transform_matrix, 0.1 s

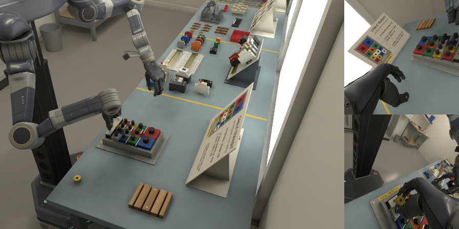R 358 -118 111, 0 -1 -100, -48 88 0, 20, tips 15 28 124, 23 63 125, 6 63 125, -10 42 57, -22 41 51. L 447 152 131, 0 -1 -100, -86 50 0, 36, tips 14 -22 124, 24 -72 126, 6 -72 126, -10 -40 66, -21 -39 59. Base. Camera 877 -953 960, -22 74 -63, 95 32 5
right matrix: -0.877 -0.481 -0.003 0.358 -0.481 0.877 -0.005 -0.118 0.005 -0.003 -1.000 0.111; gripper: 0.020; thumb: 0.015 0.028 0.124; index: 0.023 0.063 0.125; middle: 0.006 0.063 0.125; ring: -0.010 0.042 0.057; little: -0.022 0.041 0.051
left matrix: -0.505 -0.863 -0.002 0.447 -0.863 0.505 -0.010 0.152 0.010 -0.003 -1.000 0.131; gripper: 0.036; thumb: 0.014 -0.022 0.124; index: 0.024 -0.072 0.126; middle: 0.006 -0.072 0.126; ring: -0.010 -0.040 0.066; little: -0.021 -0.039 0.059
base: 0.000 0.000 0.000

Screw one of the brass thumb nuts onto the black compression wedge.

right matrix: -0.872 -0.489 -0.006 0.355 -0.489 0.872 -0.001 -0.113 0.006 0.001 -1.000 0.108; gripper: 0.005; thumb: 0.016 0.038 0.122; index: 0.023 0.058 0.124; middle: 0.007 0.058 0.123; ring: -0.010 0.042 0.056; little: -0.021 0.041 0.052
left matrix: -0.504 -0.863 -0.002 0.447 -0.863 0.504 -0.011 0.152 0.010 -0.003 -1.000 0.131; thumb: 0.015 -0.022 0.124
